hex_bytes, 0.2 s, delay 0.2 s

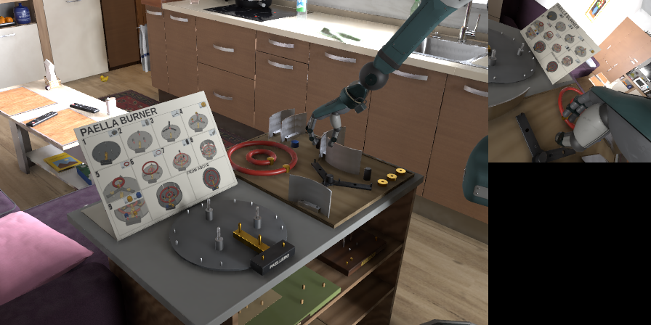R 233 591 1272, -1 100 0, -91 -1 41, 30, tips 15 25 124, 24 69 125, 7 70 125. Base. Camera 751, 0 46 89, 100 -1 0

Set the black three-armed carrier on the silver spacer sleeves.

7BB7D58FC8077FF819B0B800800800800800800800800800800800800
